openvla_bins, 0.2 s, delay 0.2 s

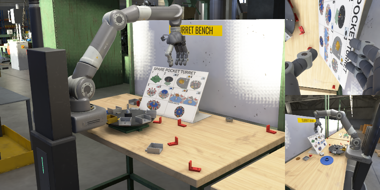R 196 -192 1981, 4 98 19, 69 -16 71, 67, tips 0 -46 176, 30 44 178, 0 44 178, -30 44 178. Base. Camera 1450, -3 -97 -23

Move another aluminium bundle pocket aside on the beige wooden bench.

100 151 131 124 120 120 114 128 128 128 128 128 128 128 128 128 128 128 128 128 128 128
